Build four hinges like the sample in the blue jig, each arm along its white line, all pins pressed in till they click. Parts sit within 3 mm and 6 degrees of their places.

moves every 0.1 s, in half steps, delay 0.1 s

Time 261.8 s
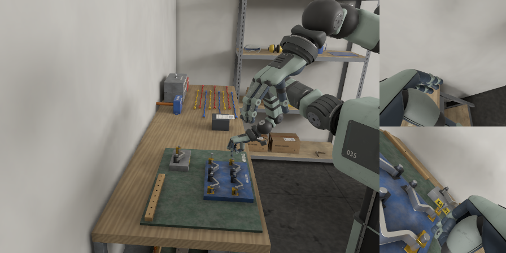C522 R551663577467594491405467501000t518537568i515536603m505537563r492534555e586569569 L540547394500600499591500542081t513510603i518411604m503411605r489410602e631523410

R421482506e476480478
R422488507e469490475
R440494505e477496483
R465498502
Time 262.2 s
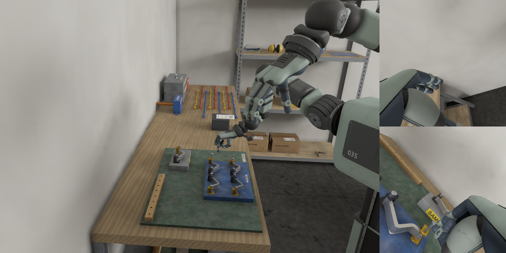C522 R534660578467594491406467501000t518537568i515540604m505537563r492534555e581566564 L540547394500600499591501542081t513510603i518411604m503411605r489410602e631523410

R487498499
hold
hold
hold
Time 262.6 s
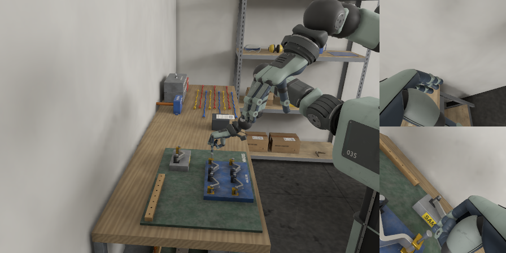C522 R531660578467594491406467501000t518537568i515540604m505537563r492534555e580566564 L540547394500600499591501542081t513510603i518411604m503411605r489410602e631523410

R502508501500502500500
R502514501
R504512500
R505508498
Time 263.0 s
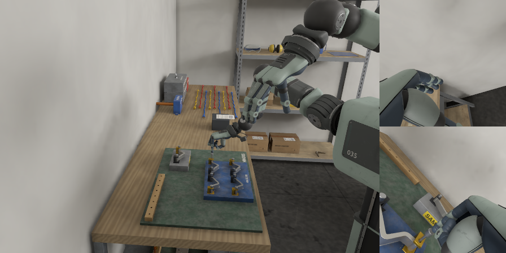C522 R531662578467594491406467502000t518537568i515540604m505537563r492534555e581567565 L540547394500600499591500542081t513510603i518411604m503411605r489410602e631523410

R507510498
R509512499
R506516500500500500500i500499500
R502516501
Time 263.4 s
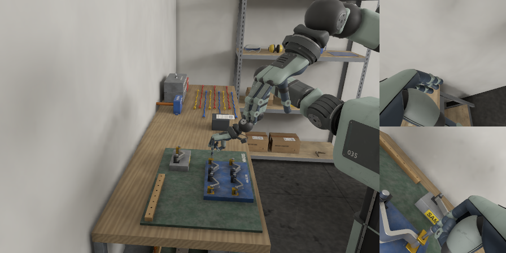C522 R532664578467594491406467502000t518537568i514541605m505537563r492534555e581569566 L540547394500600499591501542081t513510603i518411604m503411605r489410602e631523410

R504516500
R505518498
R504516500
Ri500498499
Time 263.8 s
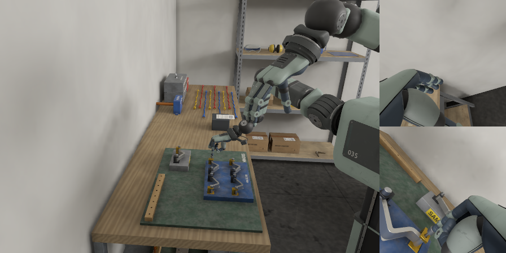C522 R531665578466594491406466502000t518537568i514541605m505537563r492534555e582571567 L540547394500600499591501542081t513510603i518411604m503411605r489410602e631523410

hold
R504516500
Ri500499500
R506520500
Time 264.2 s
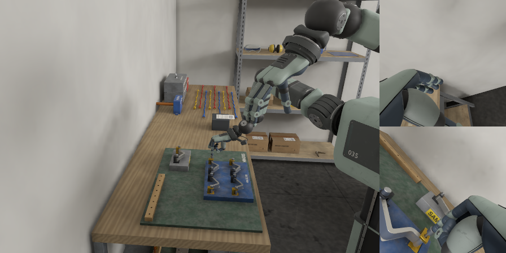C522 R531665578465593491406465502000t518537568i514541605m505537563r492534555e582571567 L540547394500600499591501542081t513510603i518411604m503411605r489410602e630523410

R506524500
R506530500i501497499
R504530500
R504526500i501496499
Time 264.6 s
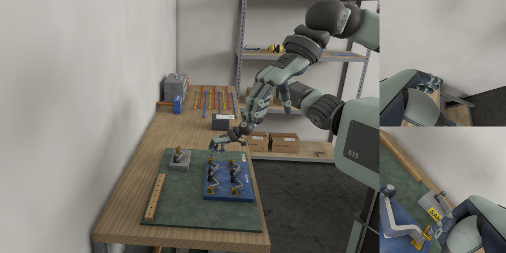C522 R531667578466594491406466502000t518537568i514541605m505537563r492534555e582573568 L540547394500600499591501542081t513510603i518411604m503411605r489410602e630523410

R509526499
R509528499
Ri500498499
Ri500497499
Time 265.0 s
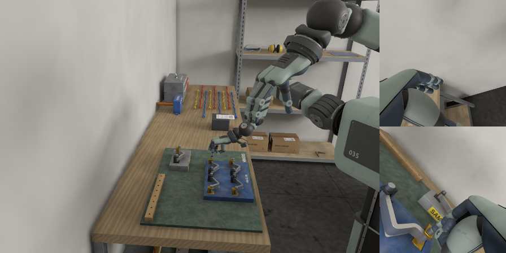C522 R531668578465593492407465502000t518537568i515541605m505537563r492534555e583574568 L541547393500600499591501542081t513510603i518411604m503411605r489410602e630523410

hold
hold
hold
R506506500500500496500
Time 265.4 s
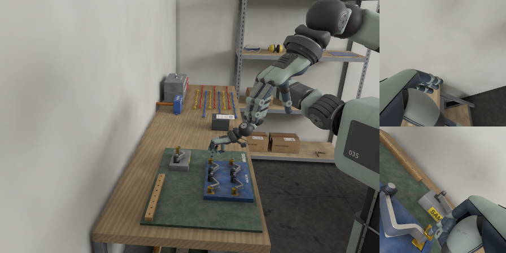C522 R531668578464593491407465502000t518537568i514540605m505537563r492534555e583574568 L541547393500600499591501542081t513510603i518411604m503411605r489410602e630523410

R504486500
R501462498501502496500i500498499
R501440498504500491500
R502432494505500481500
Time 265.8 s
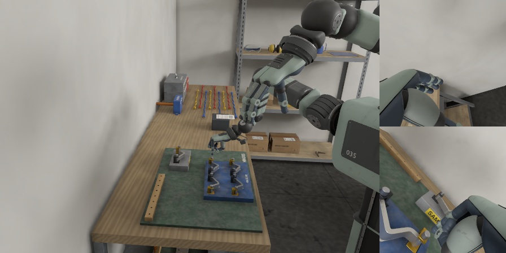C522 R531663578468594492405468502000t518537568i515538604m505537563r492534555e581569565 L539547395500600499591500542081t513510603i518411604m503411605r489410602e630523410

R501436496507500471500i499504501e473420436
R499442497509500465500e476426429
R498448499508500467500
R498460499506500474500i500501501
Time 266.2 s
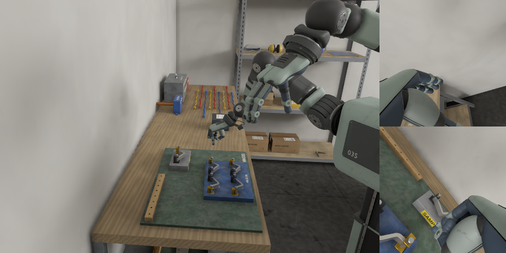C522 R531650578489599498401489501000t518536568i515538604m505537563r492534555e575552552 L540547394500600499591501542081t513510603i518411604m503411605r489410602e631523409

R500472500505500482500
hold
Ri500501500
R504498500500500500500
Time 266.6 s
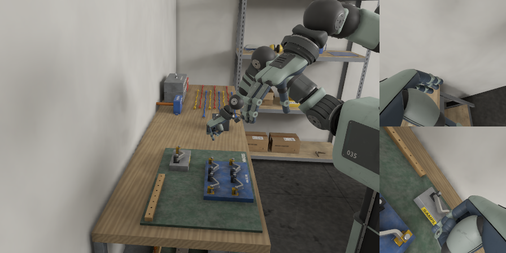C522 R531646578500600500400500501000t518537568i515539604m505537563r492534555e573546543 L540547394500600499591501542081t513510603i518411604m503411605r489410602e631523410

hold
Ri500501501
R501498498t499501506i499508502m500500503r500500501
Rt498493525i499519504m499504518r500498511
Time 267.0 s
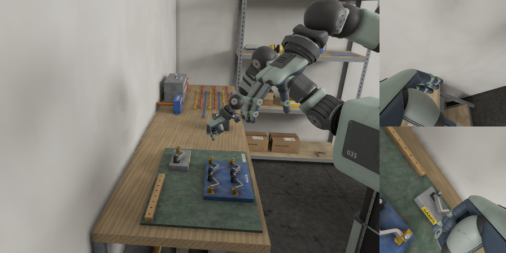C522 R531645578500600500400500501000t518537569i515542605m505536563r492534556e573546543 L540547394500600499591500542081t513510603i518411604m503411605r489410602e631523410

Rt496473536i501535502m499522536r499508533
Rt496457529i501539499m499544538r497539545
Rt497461513i502526497m500544524r498554534
Rt498475500i502513497r499547514
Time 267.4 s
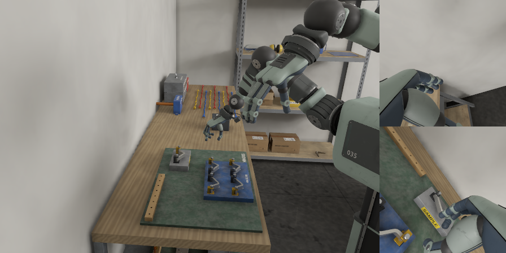C522 R531645578500600500400500501052t514507605i515578607m504565603r490552598e573546543 L540547394500600499591501542081t513510603i518411604m503411605r489410602e631523410

Rt499489498i502508498m500515500r500521501
Ri502505499m499509499r500510498
Rr500505499
hold
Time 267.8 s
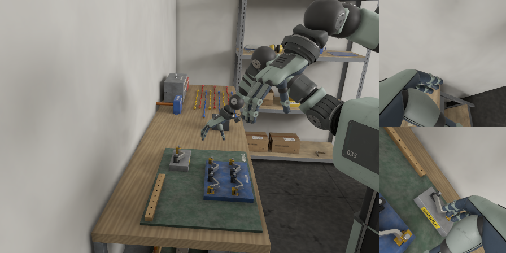C522 R531645578500600500400500501081t512490603i518589604m503589605r489589602e573546543 L540547394500600499591500542081t513510603i518411604m503411605r489410602e631523410

Rm500501500
hold
hold
hold
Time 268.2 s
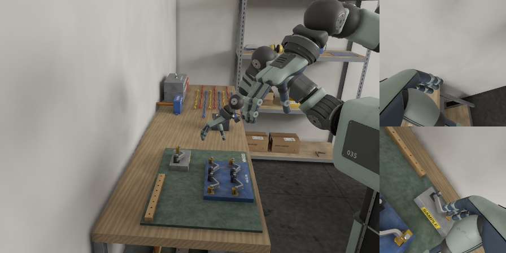C522 R531645578500600500400500501081t512490603i518589604m503590605r489590602e573546543 L540547394500600499591500542081t513510603i518411604m503411605r489410602e631523410

hold
hold
hold
hold
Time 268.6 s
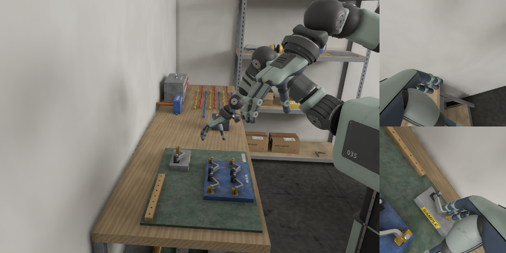C522 R531645578500600500400500501081t512490603i518589604m503590605r489590602e573546543 L540547394500600499591500542081t513510603i518411604m503411605r489410602e631523410

done
